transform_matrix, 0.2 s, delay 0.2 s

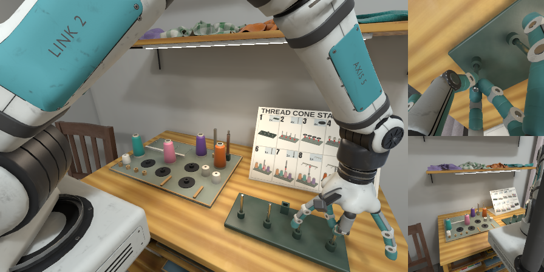R 428 -429 96, 1 -3 -100, 100 0 1, 3, tips 0 -8 147, 89 -29 145, 6 8 147, -7 9 147, -89 -29 145. Base. Camera 11 -301 490, 80 43 -42, 46 -89 -3
matrix: -0.001 1.000 0.011 0.428 1.000 0.002 -0.030 -0.429 -0.030 0.011 -0.999 0.096; gripper: 0.003; thumb: 0.000 -0.008 0.147; index: 0.089 -0.029 0.145; middle: 0.006 0.008 0.147; ring: -0.007 0.009 0.147; little: -0.089 -0.029 0.145
base: 0.000 0.000 0.000

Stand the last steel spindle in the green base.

matrix: -0.001 1.000 0.011 0.429 1.000 0.002 -0.030 -0.429 -0.030 0.011 -0.999 0.096; gripper: 0.005; thumb: 0.000 -0.009 0.147; middle: 0.006 0.009 0.147; ring: -0.007 0.010 0.147
